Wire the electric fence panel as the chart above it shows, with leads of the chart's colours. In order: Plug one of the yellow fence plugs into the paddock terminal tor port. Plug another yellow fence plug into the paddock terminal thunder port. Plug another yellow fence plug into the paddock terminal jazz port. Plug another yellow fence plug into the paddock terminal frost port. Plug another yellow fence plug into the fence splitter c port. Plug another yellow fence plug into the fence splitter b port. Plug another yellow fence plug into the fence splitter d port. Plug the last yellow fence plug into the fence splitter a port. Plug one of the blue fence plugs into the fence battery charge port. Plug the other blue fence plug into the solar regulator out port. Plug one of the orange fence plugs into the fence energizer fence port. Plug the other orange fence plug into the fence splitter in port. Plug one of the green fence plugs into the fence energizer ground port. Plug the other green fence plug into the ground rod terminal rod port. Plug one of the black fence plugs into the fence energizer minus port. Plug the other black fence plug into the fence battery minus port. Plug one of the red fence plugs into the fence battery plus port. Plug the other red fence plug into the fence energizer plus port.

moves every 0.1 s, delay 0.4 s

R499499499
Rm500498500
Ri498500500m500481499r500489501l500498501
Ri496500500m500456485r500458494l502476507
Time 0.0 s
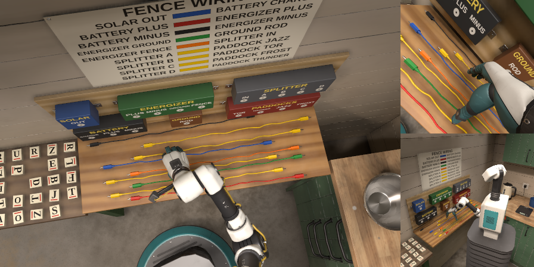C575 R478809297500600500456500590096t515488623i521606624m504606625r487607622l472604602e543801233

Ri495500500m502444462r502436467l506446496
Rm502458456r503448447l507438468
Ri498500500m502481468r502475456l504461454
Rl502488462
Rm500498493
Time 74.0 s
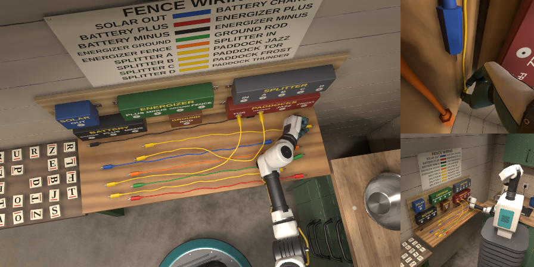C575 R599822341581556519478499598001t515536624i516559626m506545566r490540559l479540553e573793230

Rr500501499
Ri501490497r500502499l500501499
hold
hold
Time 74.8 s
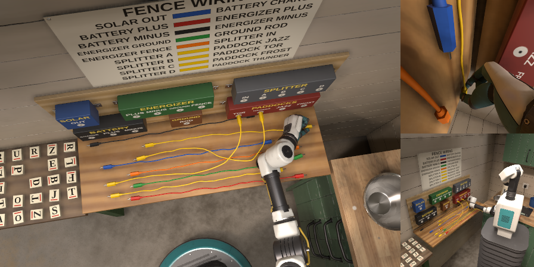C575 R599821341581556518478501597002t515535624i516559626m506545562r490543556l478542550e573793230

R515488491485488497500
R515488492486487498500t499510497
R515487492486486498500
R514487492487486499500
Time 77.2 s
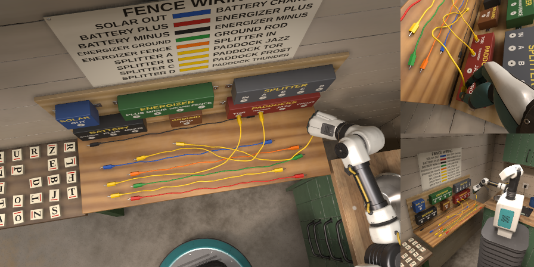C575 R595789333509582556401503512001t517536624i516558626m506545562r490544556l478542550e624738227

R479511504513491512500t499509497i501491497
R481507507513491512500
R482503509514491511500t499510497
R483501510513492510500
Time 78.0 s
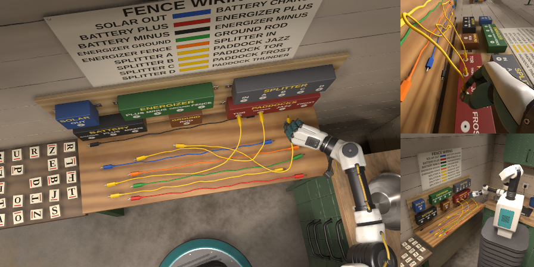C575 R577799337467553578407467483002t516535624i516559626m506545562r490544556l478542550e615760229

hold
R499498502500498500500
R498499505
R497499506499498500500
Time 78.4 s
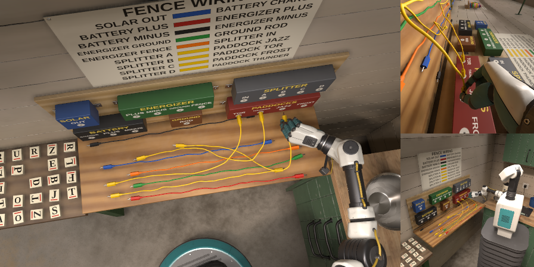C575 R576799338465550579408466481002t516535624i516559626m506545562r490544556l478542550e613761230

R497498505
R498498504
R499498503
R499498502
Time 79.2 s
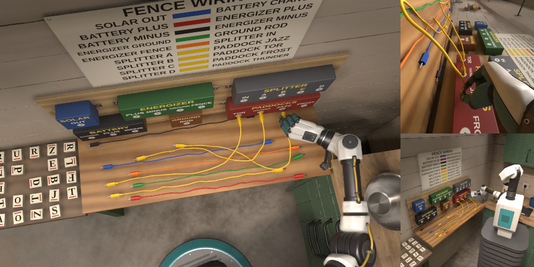C575 R575799342462551577409466478002t516535624i516559626m506545562r490544556l478542550e608764234

Rt499514495i501487495
Rt499516494i502485494
Rt500518494i503483494
R499498501t500519493i503481493
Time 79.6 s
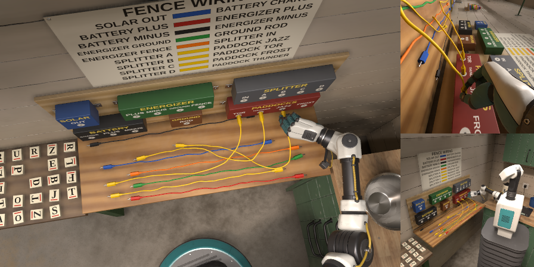C575 R575799342462551577409465478002t516535624i516559626m506545562r490544556l478542550e607764235

Rt500520492
R499498502t501524490i505476489m500500501l500500501
R499498505t503534483i507466482r499499501
R498498508t503535482i507465480
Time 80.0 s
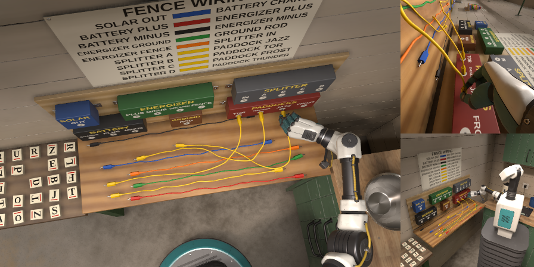C575 R575799342462551577409465478001t516536624i516559626m506545562r490544556l478542550e607764235

R497498509
R497499510i507465480r500501499
R497498510
R497499509
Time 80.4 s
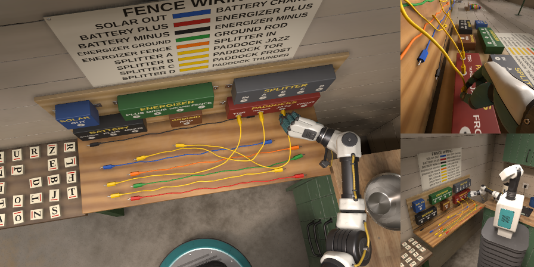C575 R575799344462551577409465478000t516537624i516558625m506545563r490543556l478542551e605765237

R497498508
hold
hold
R498498503t502528487i505470485m500500499l500500499
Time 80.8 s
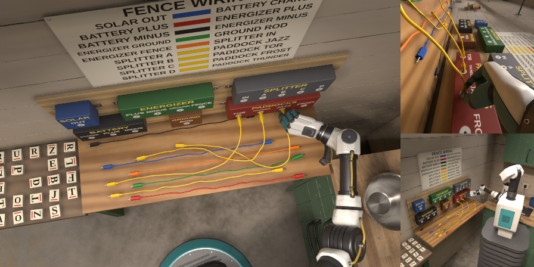C575 R575799345462551577409465478000t516537624i517558625m506545563r490544556l478542551e602765240

R499498499t501521492i504476490
R499499498t501517493i503481492
R499498497t501514495i503484494l501500500
R499498497t500512496i502486495
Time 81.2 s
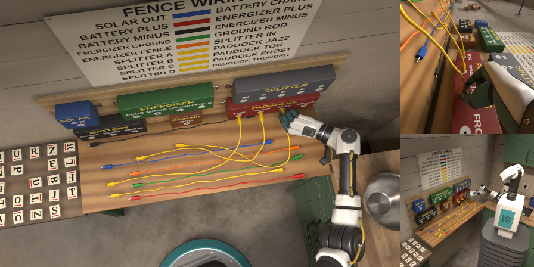C575 R575799345462551577409466478000t516537624i516558626m506545563r490544556l478542551e603765239

R499498496t500509497i500489496
R499498496t500505499i500494498m500500501r500500501
Rt501505499i501495499m500499503r500499502l501499502
Rr500499503
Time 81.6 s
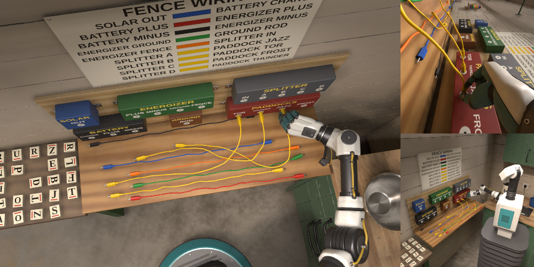C575 R575799345462551577409466478001t516536624i517558626m506545562r490544555l478542551e605765237

Rt501507498i501493498m500499503r500499502l501499502
Rt501508498i501492498
Rt501509497i501491497
Rt501507498i501493498m500500499
Rt500502499i500498499m500500499
R499498498t500499500i500501500
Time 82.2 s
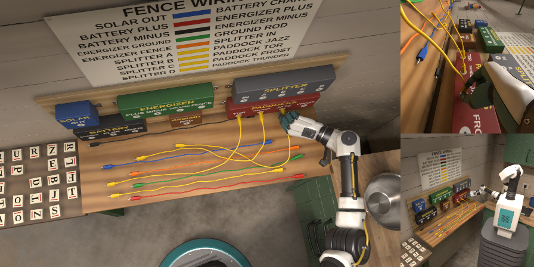C575 R575799344463551577409466478003t515534624i515560626m507544565r490542558l479541553e605765237

Rt500496500i500503500
R499498499t500495500i499505500
Rt500492500i499508499m500499504r500500502l500499502
R499497500500501499500t500495500i499506499m500499505r500501503l500499504
R501489504500507496500i500503500m500500504r500498506
R502482507500514492500m500500502l500500503
R500482498500518491500i500499500m500500502
R496488487500518493500r500500502l500500502
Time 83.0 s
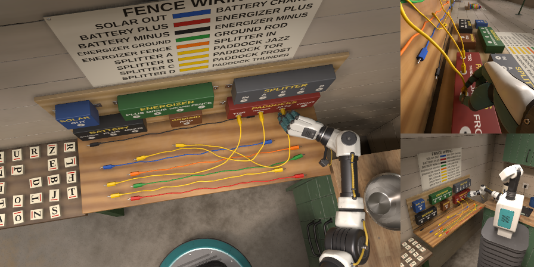C575 R575799344463551577409466479012t515528624i515566626m507543567r490542559l479540554e605765237

R495493484500514495500m500500502
R495495488501509497500m499500502r500500501
R497497492500507498500m499500502
R497498493500506498500m500500502
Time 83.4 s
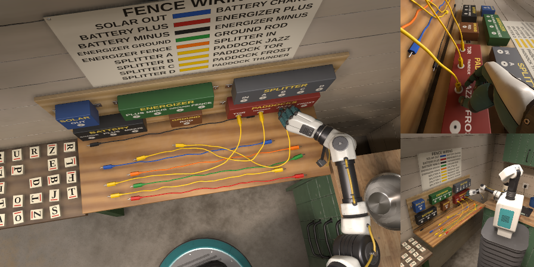C575 R576794345484554583403476498014t515527624i515567626m507543571r490540565l478540558e616759227

R497498492500506498500m500501502l501499501
R496497491501506498500
R495496491501506498500
R494496490500506498500
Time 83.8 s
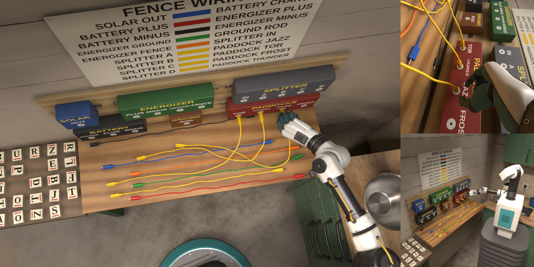C575 R576793341498555584403480511013t515527624i515567625m506543573r490540566l478540559e621754222

R495496490500507498500
R496496490501507498500
R497498491501506498500
R497497490500507497500
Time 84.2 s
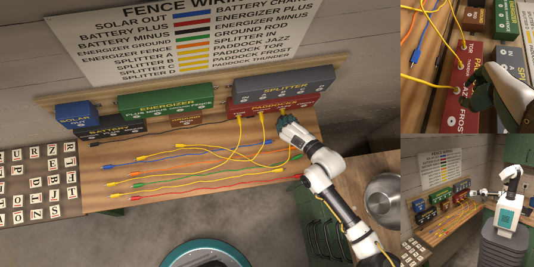C575 R575792337508554584403483520014t515527624i515567625m506544574r490540566l479539560e622757218

R496497487500509496500
R495497484500512496500
R494497482501514495500
R494495480501516494500
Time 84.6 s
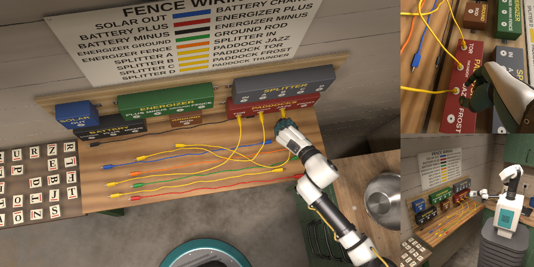C575 R574791334516553583405486528014t515527624i515567625m506544574r490540566l479539560e622760215

R493495477501518494500
R493495476501519494500
R493496479500517494500
R495497487500511496500
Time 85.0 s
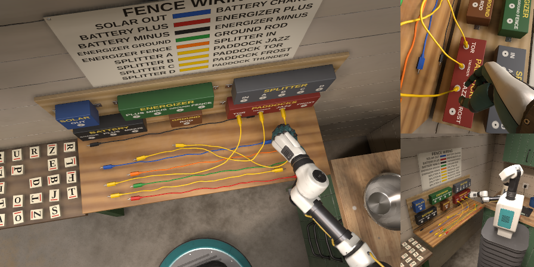C575 R574790325537551578412492547014t515527624i515567625m506544574r490540566l479539560e620766211

hold
hold
hold
hold
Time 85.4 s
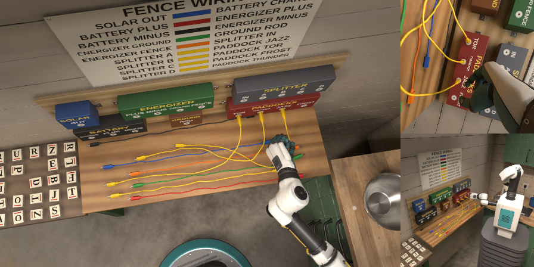C575 R573789317556547568424497565014t515527624i515567625m506544574r490540566l479539560e605786205

hold
R497500500
hold
hold
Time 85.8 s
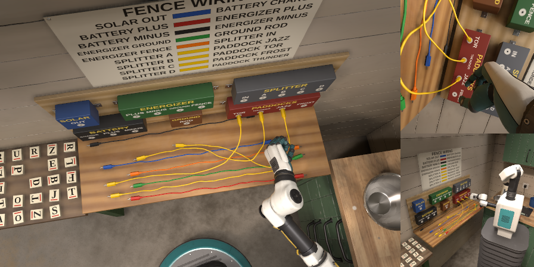C575 R573789316558546567425498566014t515527624i515567625m506544574r490540566l479539560e604786205

hold
B501498500
B504490499
B510478498
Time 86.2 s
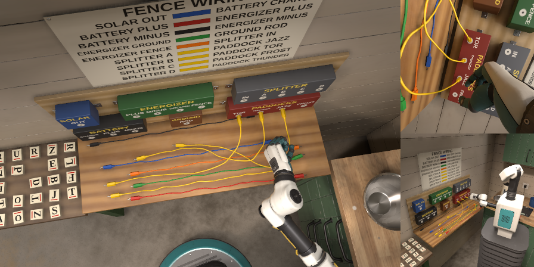C575 R572789316558546567425498566014t515527624i515567625m506544574r490540566l479539560e603787205

R501501503499500500500 B514469498
B514469498
B509480499
hold
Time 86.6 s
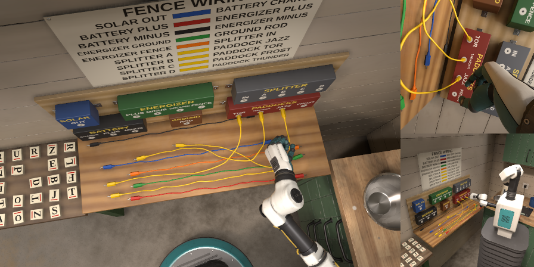C575 R575788318558546567425498566014t515527624i515567625m506544574r490540566l479539560e607787208

hold
hold
hold
hold
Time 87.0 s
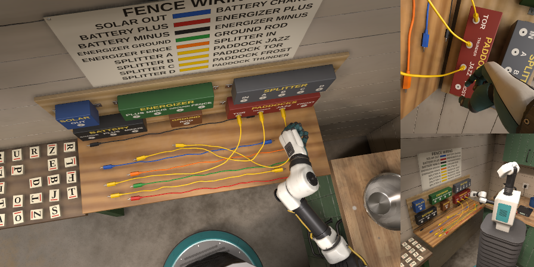C575 R585791328558547566425499566014t515527624i515567625m506544574r490540566l479539560e613788215

hold
hold
hold
hold
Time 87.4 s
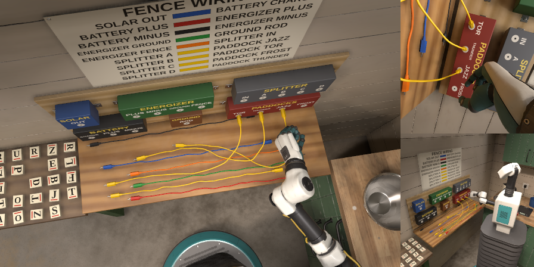C575 R582789326558547567425498566014t515527624i515567625m506544574r490540566l479539560e613787215

hold
R496500478500504501500t500504500i500496500
R494503457499507501500t501505499i501496499m500500499r500500499l500500499
R492506448499509501500t500503500i500497500m499500500r500500501l500501500
